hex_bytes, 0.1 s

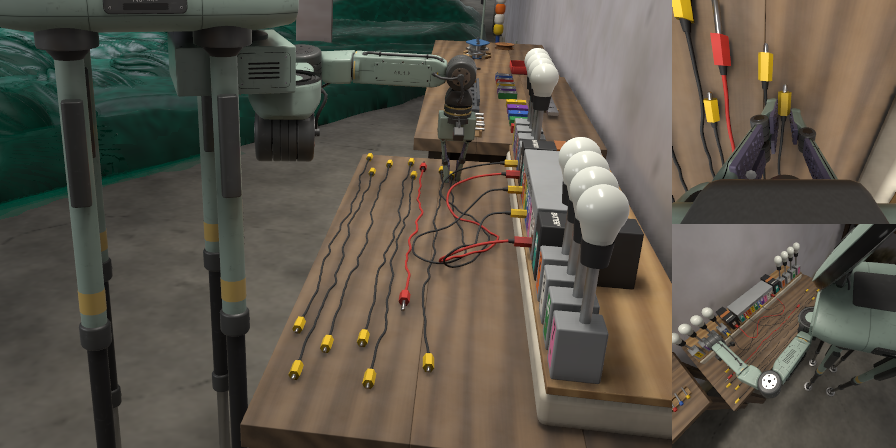R 291 567 1774, 1 100 10, 100 0 -8, 14. Base. Camera 588, 1 37 93, 100 -2 0

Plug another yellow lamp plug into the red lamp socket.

7F58087C0800800800FFF800800800
